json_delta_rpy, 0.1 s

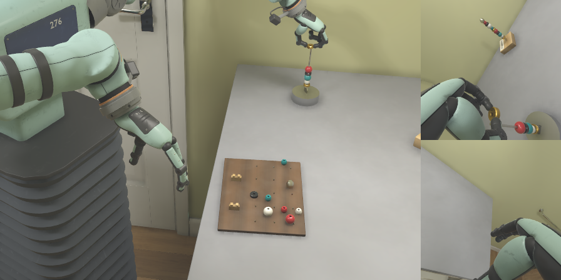R 483 -145 308, 0 0 -100, 100 0 0, 81, tips 13 -10 103, 18 89 104, 3 90 105. L 407 626 179, -7 18 -98, -93 -36 0, 7, tips 15 -25 90, 15 -52 91, 5 -37 55. Base. Camera 923 -671 875, -44 67 -60, 84 55 0

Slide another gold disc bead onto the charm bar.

{"left": {"position": {"x": -1.6, "y": 6.4, "z": -0.3}, "rotation": {"roll": -0.1, "pitch": 0.0, "yaw": 0.9}, "grip": 0.05, "index": {"index_x": 0.1, "index_y": -1.0, "index_z": 0.1}, "middle": {"middle_x": 0.0, "middle_y": 0.7, "middle_z": 2.1}}}
